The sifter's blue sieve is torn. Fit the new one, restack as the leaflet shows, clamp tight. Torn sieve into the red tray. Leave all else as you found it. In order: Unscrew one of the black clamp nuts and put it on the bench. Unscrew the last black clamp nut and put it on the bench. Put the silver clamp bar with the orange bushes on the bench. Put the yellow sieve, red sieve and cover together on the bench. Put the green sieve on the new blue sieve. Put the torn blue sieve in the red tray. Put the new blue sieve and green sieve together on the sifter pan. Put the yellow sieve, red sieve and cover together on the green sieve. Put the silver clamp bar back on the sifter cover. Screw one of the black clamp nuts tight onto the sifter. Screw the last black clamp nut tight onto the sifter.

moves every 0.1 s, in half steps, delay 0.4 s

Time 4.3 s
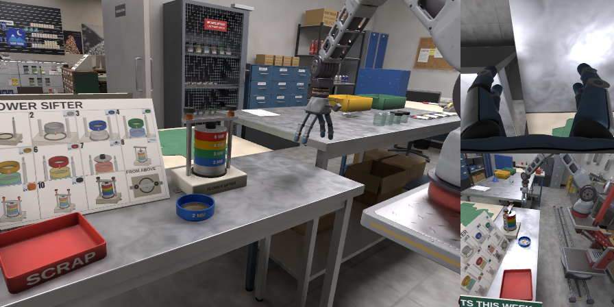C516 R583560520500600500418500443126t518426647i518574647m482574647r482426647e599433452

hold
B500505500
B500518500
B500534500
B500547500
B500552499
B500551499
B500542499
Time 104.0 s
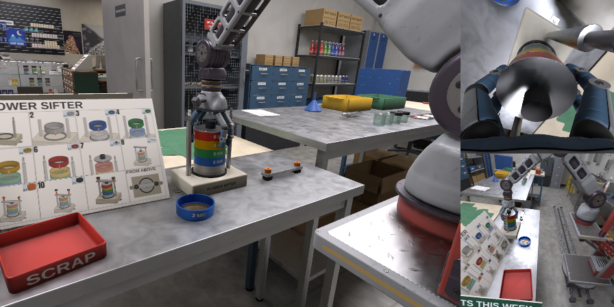C516 R489555474500600500411500546087t519447648i518551647m482550647r482447646e538434417

R514464477
R526474461
R541488448500498500500
R555502444500496500500
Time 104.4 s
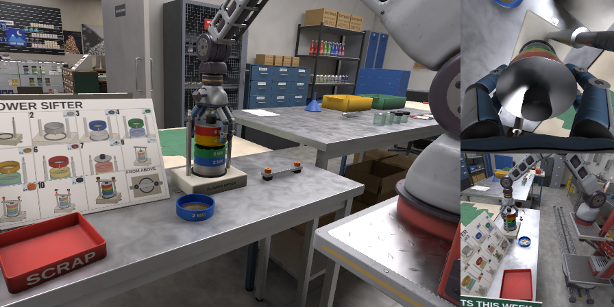C516 R489550474500600500411500546087t519447648i518550647m482550647r482447646e539432416

R568518449498490501500
R578534461498484499500
R586546473499480498500
R586554481500478500500
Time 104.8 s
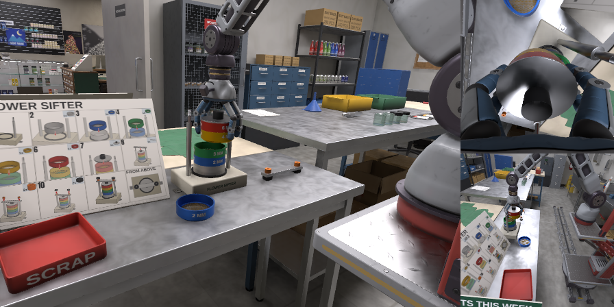C516 R496546465500600500411500546087t519447648i518550647m482550647r482447646e543424410

R581566485500476500500
R573576487500476500500
R561580488499476498500
R550580492499480498500
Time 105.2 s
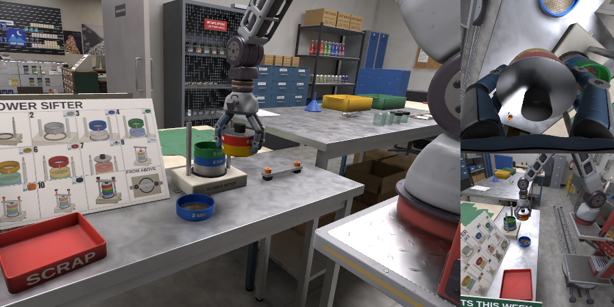C516 R511553457500600500407500536087t519447648i518550647m482550647r482447646e550419408

R534572494500486500500
R522558496500490500500
R510542497
R504528499
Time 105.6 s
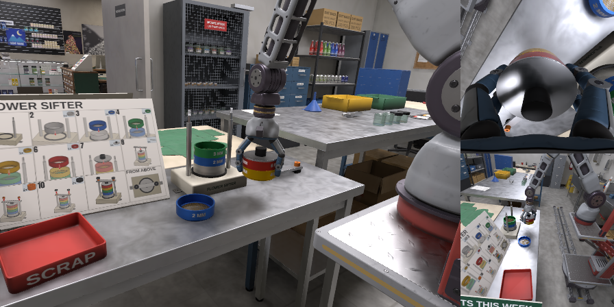C516 R527571454500600500402500517087t519447648i518550647m482550647r482447646e552424415

R502514499
hold
R500498500
hold
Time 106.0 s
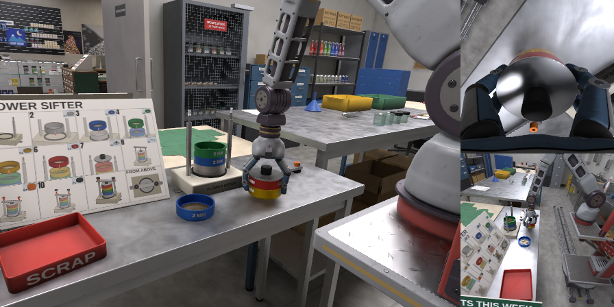C516 R532583453500600499401500511087t519447648i518550647m482550647r482447646e550432423

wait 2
R500500500
R500504500
R500508500
R500508500
R500508500
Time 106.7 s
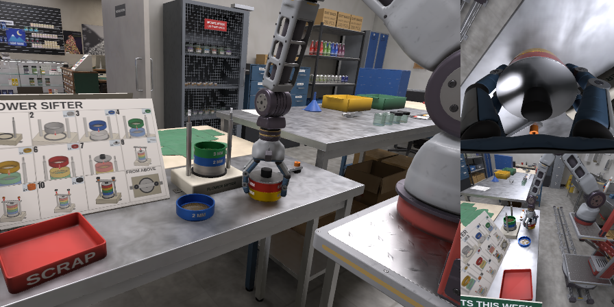C516 R532584453500600500401500511087t519447648i518550647m482550647r482447646e549433424

R500508500
R500498500
hold
hold
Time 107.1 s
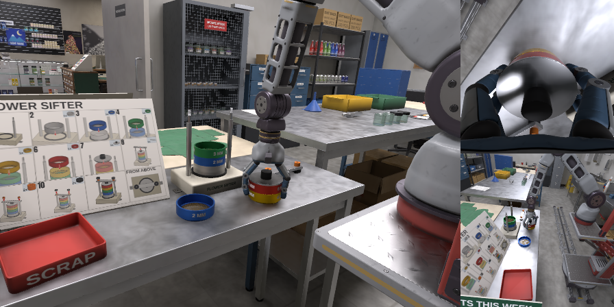C516 R532586453500600499401500511087t519447648i518550647m482550647r482447646e549434425

hold
hold
hold
Rt499509500i500482500m500482499r500522500
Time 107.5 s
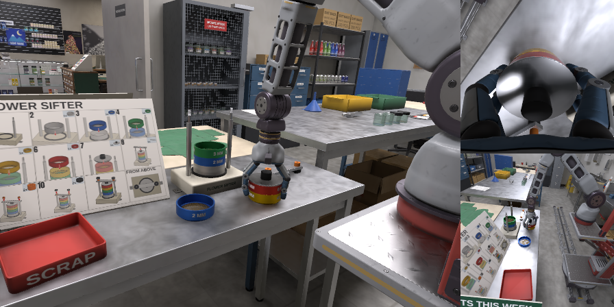C516 R532586453500600500401500511087t519447648i518550647m482550647r482447646e549434425

R500500500t500503500i500493500m500493500r500509500
Rt500499500i500501500m500501500r500499500
hold
Rt500499500i500501500m500501500
Rr500499500
Rt500497500i500502500m500502500r500498500
R500498500t500494500i500507500m500508500r500494500
R500486500t500493499i500511500m500510500r500492500
R500468500i500508500r500495500
R500444500t499498499
R500424500
R500412500
R496412499500502500500
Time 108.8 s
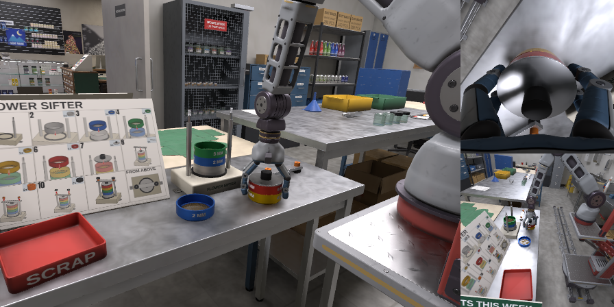C516 R532585453500600500401500511103t519440647i518559647m482558647r482440646e549434425

R476420503500508500500
R452432508500514500500
R423444514500524500500
R399452519500532500500
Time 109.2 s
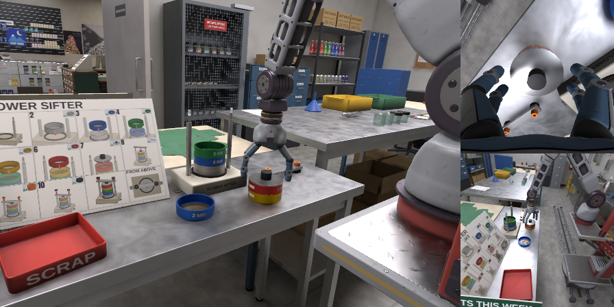C516 R532570453500600500401500511108t518438646i518562647m482562647r482438646e554423416

R392468521498534501500
R397478524500532500500
R407490538500524500500
R420498553501516502500
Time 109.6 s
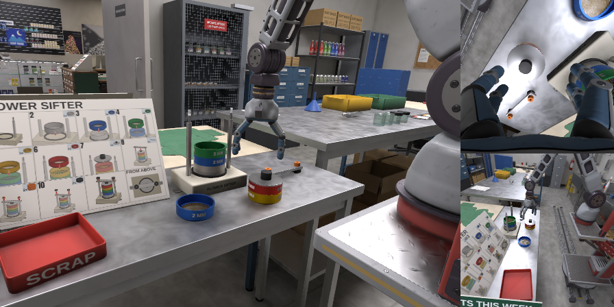C516 R525556455500600500402500519108t518438646i518562647m482562647r482438646e555417408

R439508562
R453514560
R469534544
R484550523
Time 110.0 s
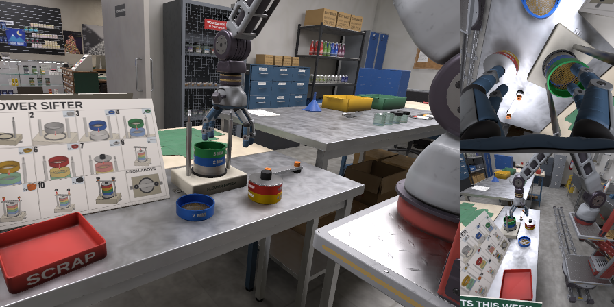C516 R500549461501600500410501543108t518438646i518562647m482562647r482438646e545422408

R495550510
R499538502
R500520500500500500500
R500508500
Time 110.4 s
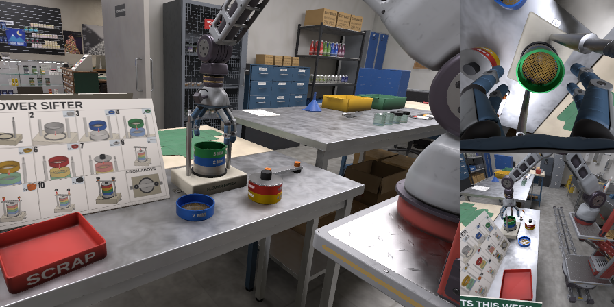C516 R490553473500600500411500546108t518438646i518562647m482562647r482438646e538433416

hold
hold
hold
Rt500506500i500498500m500497500r500504500
